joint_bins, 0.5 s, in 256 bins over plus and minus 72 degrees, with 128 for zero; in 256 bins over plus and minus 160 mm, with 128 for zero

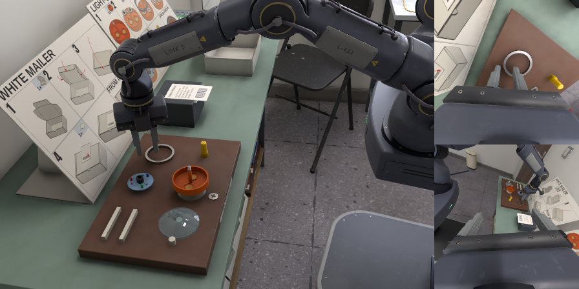R joints 6 18 3 98 45 74 43, 446 -88 317, 0 90 -43, 89 20 40, 110. L joints 8 58 -13 49 -9 68 114, 631 357 58, 0 0 -100, -81 -58 0, 27. Torso joints 496. Base. Camera 149 1024 670, 33 -72 -61, -92 -38 -5

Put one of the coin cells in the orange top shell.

128 128 128 128 128 128 128 255 127 125 125 134 130 125 160 63 128 128 128 128
